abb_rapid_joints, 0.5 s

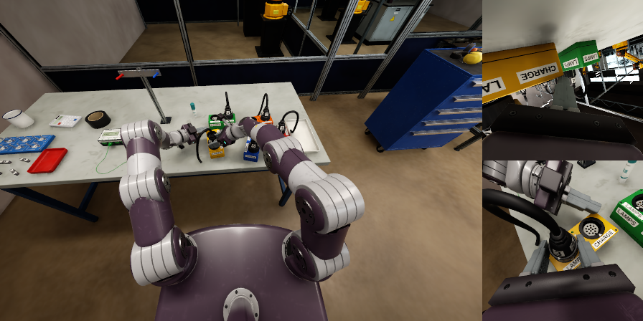R joints -18 25 69 28 -117 -43 -96, 562 121 94, 25 72 -65, 95 -32 0, 54. L joints 17 62 6 78 -79 -61 7, 665 177 76, 65 -69 -31, 74 50 45, 0. Torso joints 677. Camera 12 -2 693, 58 -1 -81, -2 -100 0
T_ROB_R: MoveAbsJ [-18.3,24.7,69.0,27.8,-116.9,-43.0,-95.6], vmax, fine, tool0;
T_ROB_R: g_MoveTo 53.7;
T_ROB_L: MoveAbsJ [17.2,62.5,5.9,77.6,-78.5,-60.6,7.2], vmax, fine, tool0;
T_ROB_L: g_MoveTo 0.0;
Set_torso [677.1];

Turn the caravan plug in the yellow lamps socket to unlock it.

T_ROB_R: MoveAbsJ [-17.0,30.9,63.8,24.8,-119.1,-50.3,-97.8], vmax, fine, tool0;
T_ROB_R: g_MoveTo 68.9;
T_ROB_L: MoveAbsJ [16.9,63.6,5.7,76.8,-79.6,-59.0,8.2], vmax, fine, tool0;
Set_torso [676.2];
